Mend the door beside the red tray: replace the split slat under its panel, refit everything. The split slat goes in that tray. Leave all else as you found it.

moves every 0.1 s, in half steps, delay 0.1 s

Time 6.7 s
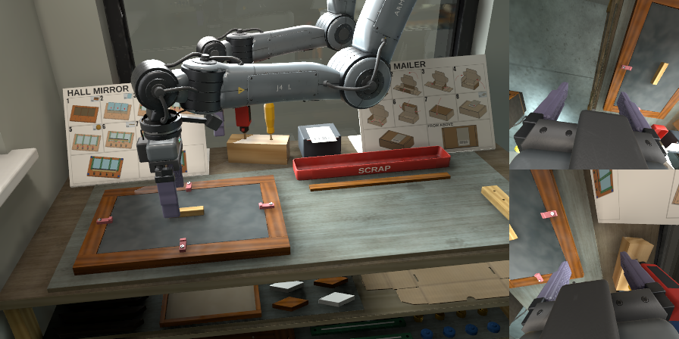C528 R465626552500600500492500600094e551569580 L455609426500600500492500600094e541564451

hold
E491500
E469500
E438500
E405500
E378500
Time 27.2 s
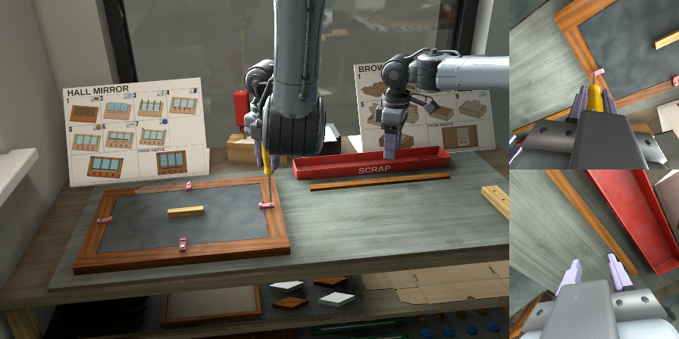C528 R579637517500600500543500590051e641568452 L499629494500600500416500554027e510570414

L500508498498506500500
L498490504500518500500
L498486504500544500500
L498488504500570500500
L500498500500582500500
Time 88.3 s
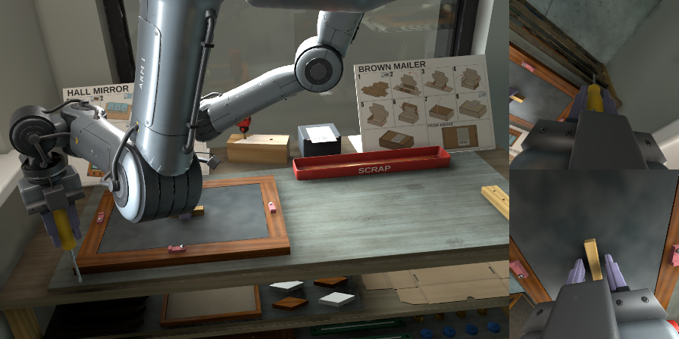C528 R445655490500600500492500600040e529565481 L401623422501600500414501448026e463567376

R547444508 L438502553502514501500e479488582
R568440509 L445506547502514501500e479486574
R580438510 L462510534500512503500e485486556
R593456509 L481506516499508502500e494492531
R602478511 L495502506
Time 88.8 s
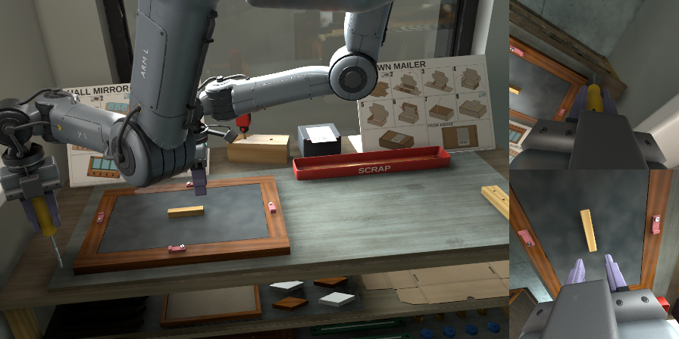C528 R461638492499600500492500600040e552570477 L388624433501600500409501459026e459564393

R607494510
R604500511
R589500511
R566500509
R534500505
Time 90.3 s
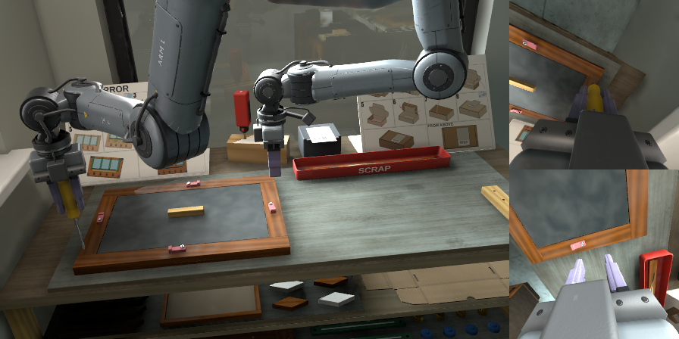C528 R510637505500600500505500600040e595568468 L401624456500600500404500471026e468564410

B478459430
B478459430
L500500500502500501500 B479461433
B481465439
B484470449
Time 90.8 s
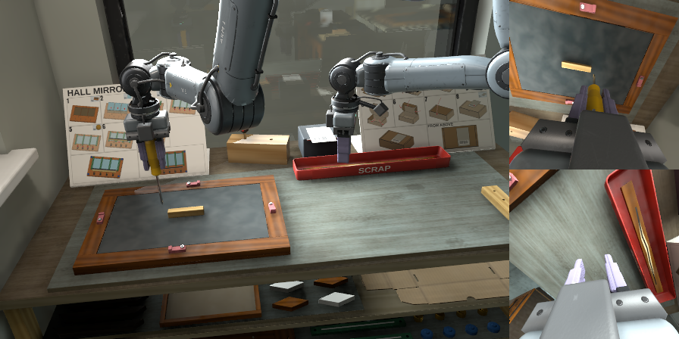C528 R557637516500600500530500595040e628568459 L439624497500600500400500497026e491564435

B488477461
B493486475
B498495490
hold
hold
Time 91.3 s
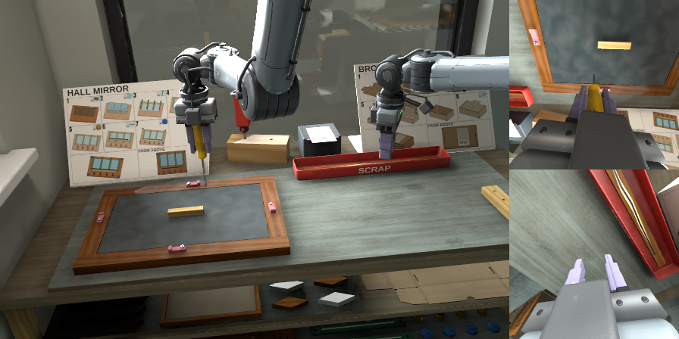C528 R575637517500600500540500592040e638568454 L456624510500600500400500507026e499564441

hold
hold
hold
hold
L490494527500502500500
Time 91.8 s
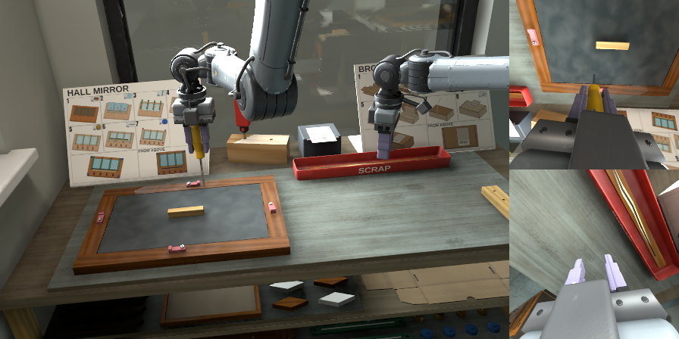C528 R575637517500600500540500592040e638568454 L455624510500600500400500507026e499564441

L477492555500504500500
L470496576
L470508576500504500500
L476518565
L483524546502504502500
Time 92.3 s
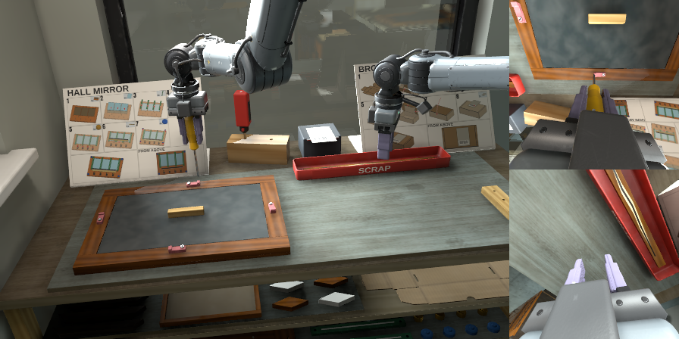C528 R575637517500600500540500592040e638568454 L449625528501600500401501511026e497553461

L493530521502506502500
L501532504
L504522486500504500500
L504506474500504500500
L503500470500504500500
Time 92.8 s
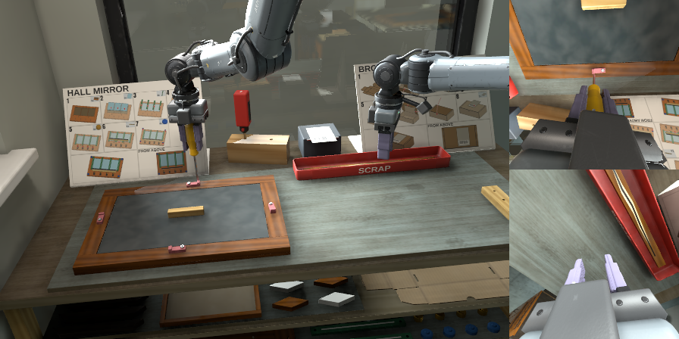C528 R575637517500600500540500592040e638568454 L448631528500600500401500515026e498553462

L500500474500504500500
L493500477500504500500
L487500478500504500500
L483500481500504500500
L484498487500504500500
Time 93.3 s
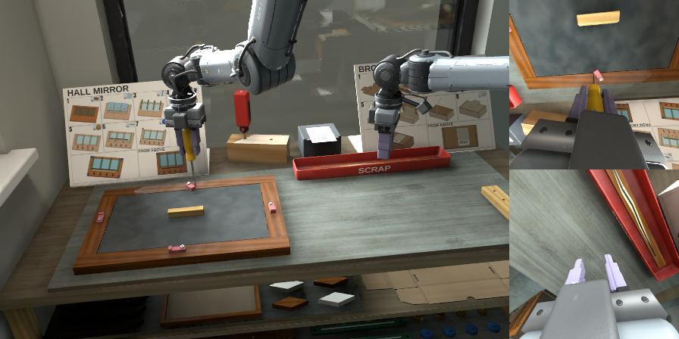C528 R575637517500600500540500592040e638568454 L446631522500600500402500519026e499556457

L494484497500504500500
L503474507500504500500
L491482521500504500500
L477496533500504500500
L480500525
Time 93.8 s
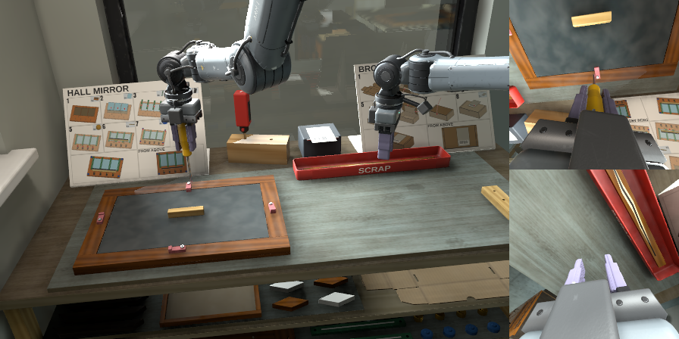C528 R575637517500600500540500592040e638568454 L443628525500600500403500523026e496554460

hold
hold
hold
L500502500
L500508500500504500500
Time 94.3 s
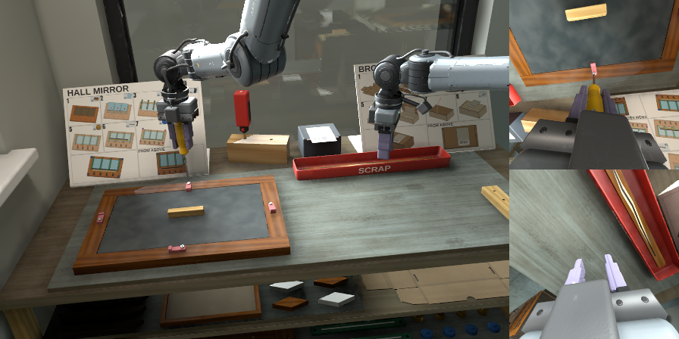C528 R575637517500600500540500592040e638568454 L442628526500600501403500523026e495553461

L500512498500516500500
L502512498500530500500
L503512494500536500500
L505516493500536500500
L505516493500534502500
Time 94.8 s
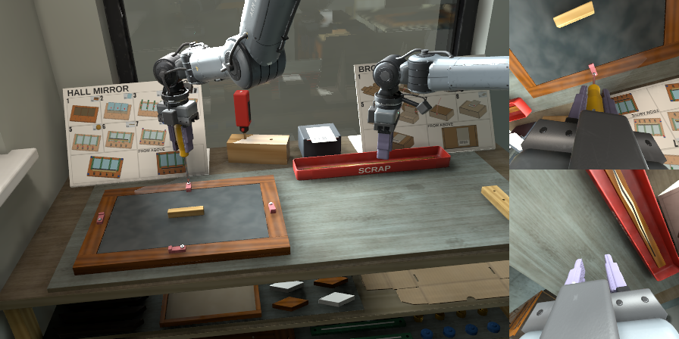C528 R575637517500600500540500592040e638568454 L442630526500600501412500547027e495554459

L505516493498532500500
L505516495498530500500
L505516493498536500500
L505516493498564500500
L505516493498592500500
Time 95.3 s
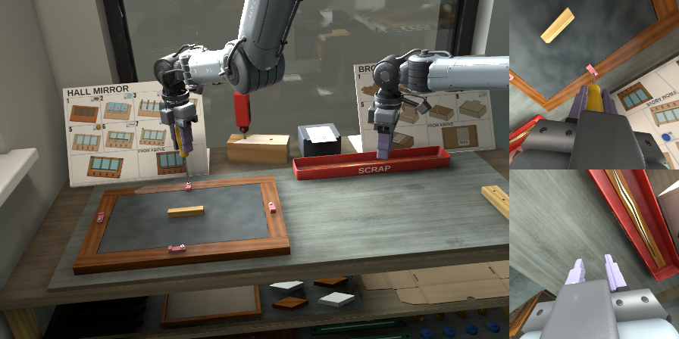C528 R575637517500600500540500592040e638568454 L442630526500600501437499577027e494556456

L507516493498606502500
L507516493498610502500
L505516493498612502500
L505516493498612502500
L505516493498612502500
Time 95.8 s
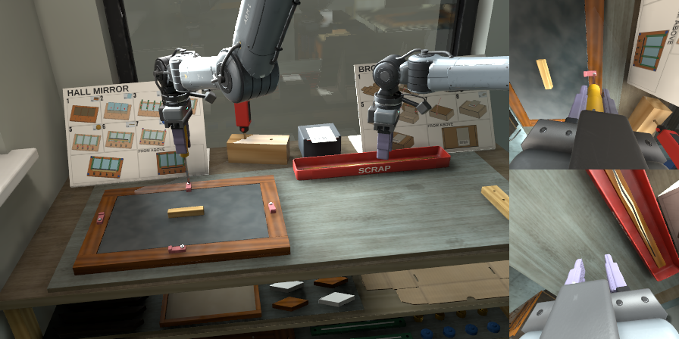C528 R575637517500600500540500592040e638568454 L442630526500600501532499595027e491558450

L505516493498604502500
L505516493498566502500
L505516493498526500500
L505516493498508500500
hold
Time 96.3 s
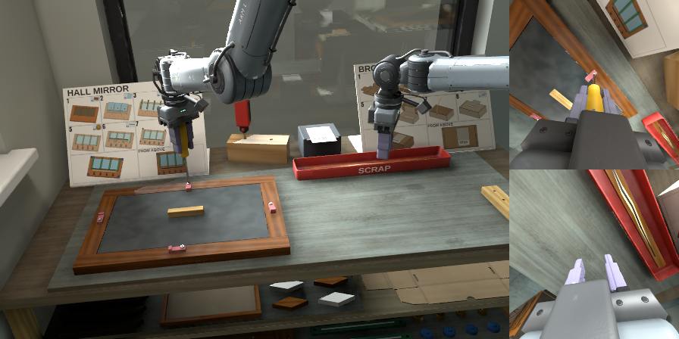C528 R575637517500600500540500592040e638568454 L442630526500600501573499569027e488558449

L505512493
L505496491498498500500
L500480490498488500500
L477478480496476497500
L452486472498468500500
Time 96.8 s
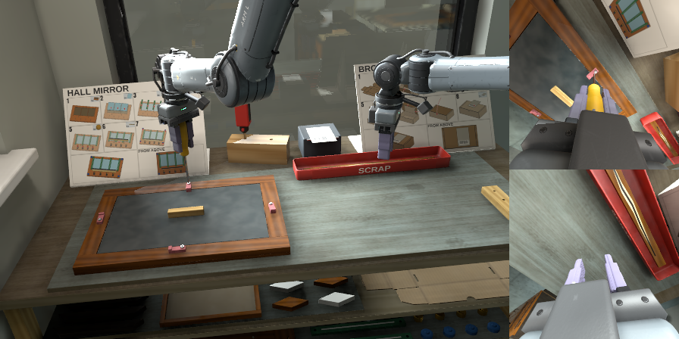C528 R575637517500600500540500592040e638568454 L441627524500600501566499575027e488559448

L439494464500464500500
L433496459500462500500
L431496459500462500500
L431496461500464500500
L433498459500464502500
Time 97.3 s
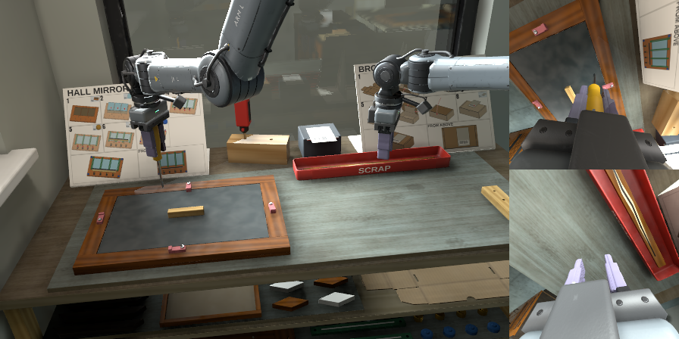C528 R575637517500600500540500592040e638568454 L423626513501600500537499593027e483557446

L433500459500464502500
L433502459500464500500
L431500461500462500500
L431500459500464500500
L433502459500464500500e456476495
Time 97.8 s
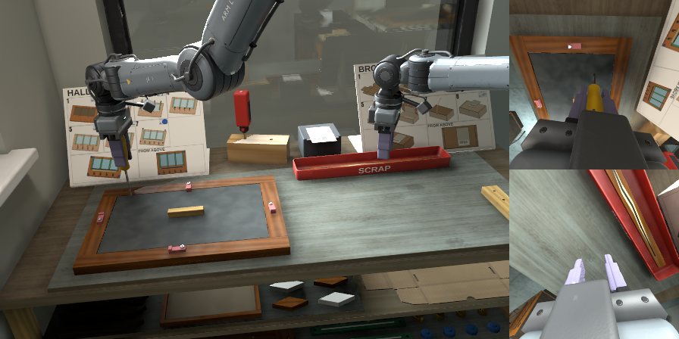C528 R575637517500600500540500592040e638568454 L404626502500600501502499600027e474553446

L433502459500464500500
L433502459500464500500
L442504467500464500500
L454506473500464502500
L474518486500462502500
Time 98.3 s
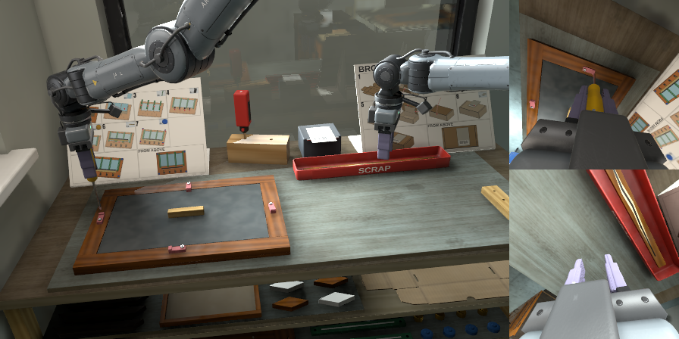C528 R575637517500600500540500592040e638568454 L388627492500600501468499595027e461543447

L497528495498462500500
L516520504500464500500
L525506506500464500500
L530504503500464500500
L526500500500464500500
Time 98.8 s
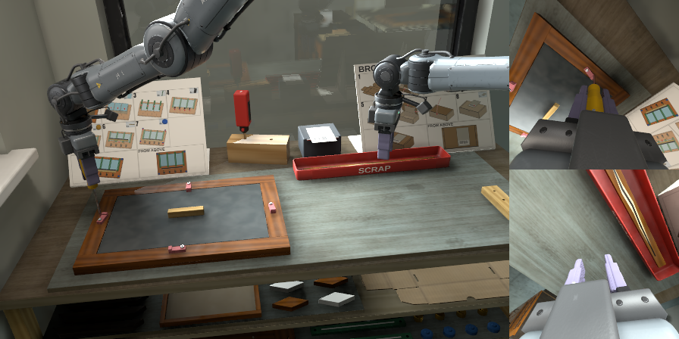C528 R575637517500600500540500592040e638568454 L392632492500600501437499578027e464545449

L523498493500464500500
L522500489498464500500
L517500484498464500500
L513498484500464500500
L503484494500464500500
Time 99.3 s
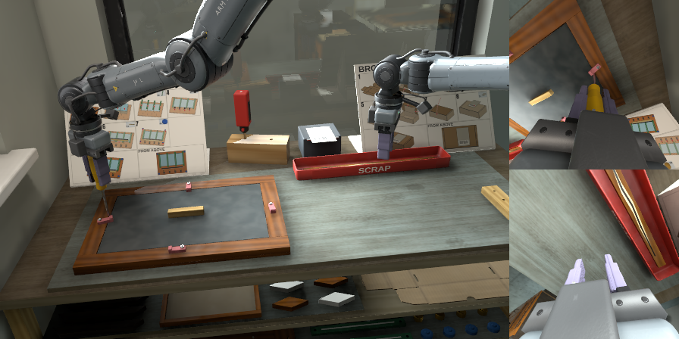C528 R575637517500600500540500592040e638568454 L397631489500600500414500551027e472550448

L493474503500464500500
L475480494500464500500
L465496476500466500500
L475502480500478500500
hold
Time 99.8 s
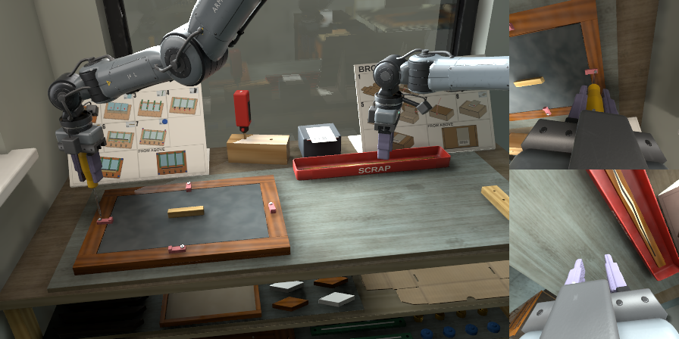C528 R575637517500600500540500592040e638568454 L392628486500600501403500523027e468547450

L500500502
hold
hold
L500504500
L500508500500502500500
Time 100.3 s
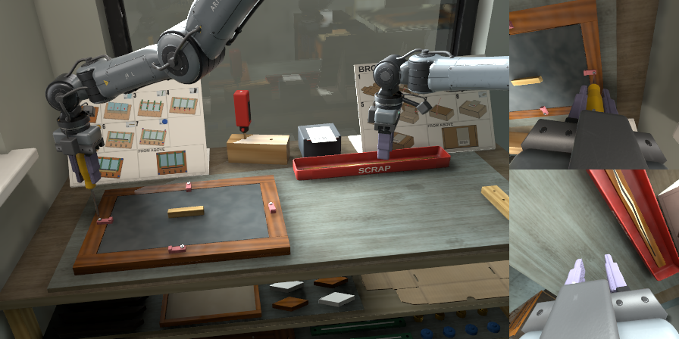C528 R575637517500600500540500592040e638568454 L392628486500600500403500523027e467546450

L502510500500516500500
L502512498500530500500
L505514497500536500500
L507518497500536500500
L509518497500536502500
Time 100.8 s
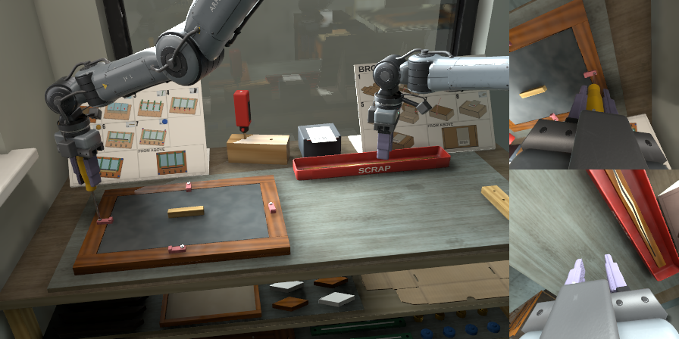C528 R574637517500600500540500592040e638568454 L392630486501600500411500546027e467547449

L502502500500500500500
hold
hold
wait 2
L502502498
L504506499
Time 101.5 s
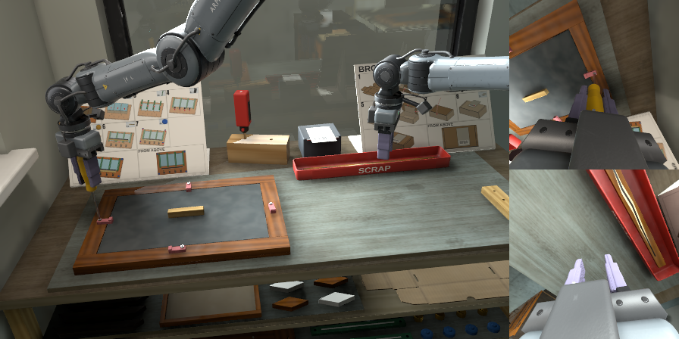C528 R575637517500600500540500592040e638568454 L392630486500600500411500546027e467547448

L507512497500508500500
L507512497500546500500
L507512497500586500500
L507512497500606500500
L507512497498604502500
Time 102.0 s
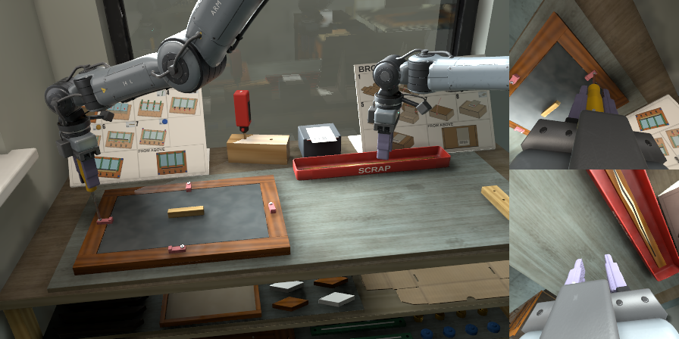C528 R575637517500600500540500592040e638568454 L392630486500600501447499585027e468550444

L507512497498566502500
L507512497498524500500
hold
hold
L507512497500546500500
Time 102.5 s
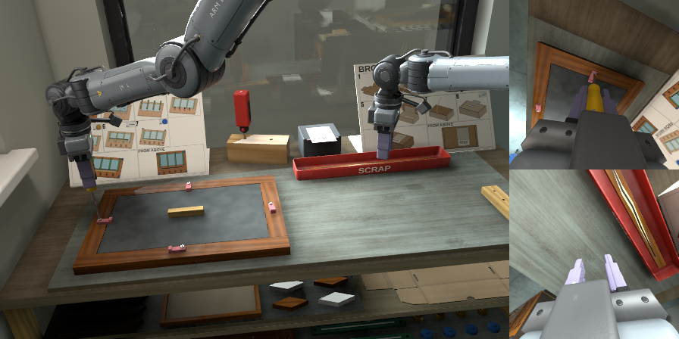C528 R575637517500600500540500592040e638568454 L392630486500600501474499597027e468551442

L507512497500592500500
L506512499498610500500
L506512499498604500500
L506512499500568500500
hold
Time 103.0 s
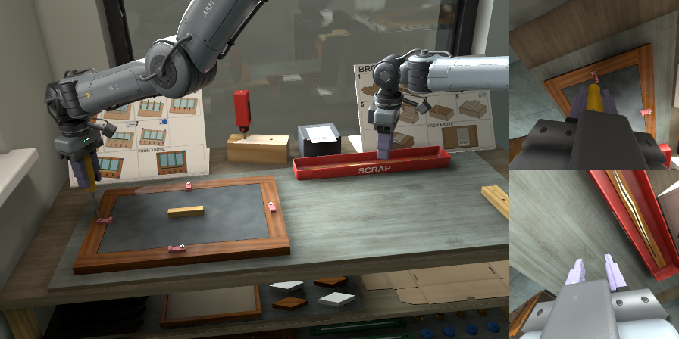C528 R574637517500600500540500592040e638568454 L392630486501600501551499586027e464550438

hold
L506512499500504500500
L507512497500512500500
L506512499500550500500
L506512499500590500500
